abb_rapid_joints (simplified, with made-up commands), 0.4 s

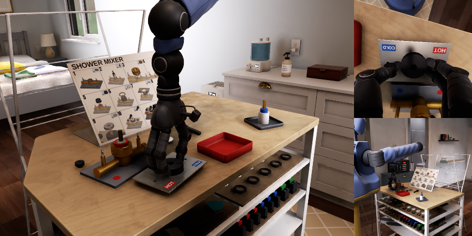R joints 99 11 -114 105 -66 3 98, 634 89 41, 1 1 -100, 7 100 1, 57, tips 0 -40 176, 15 40 178, -15 40 178. Torso joints 742. Camera 233 694 420, 50 -80 -33, -85 -52 -4
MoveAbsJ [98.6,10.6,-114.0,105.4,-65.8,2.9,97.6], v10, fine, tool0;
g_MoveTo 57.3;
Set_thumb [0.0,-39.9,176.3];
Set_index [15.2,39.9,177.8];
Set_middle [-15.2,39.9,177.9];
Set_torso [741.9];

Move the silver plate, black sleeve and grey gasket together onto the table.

MoveAbsJ [98.1,10.5,-114.2,105.0,-65.6,2.5,97.3], v20, fine, tool0;
g_MoveTo 42.3;
Set_thumb [0.0,-22.7,172.0];
Set_index [15.2,25.1,174.9];
Set_middle [-15.2,25.2,175.0];
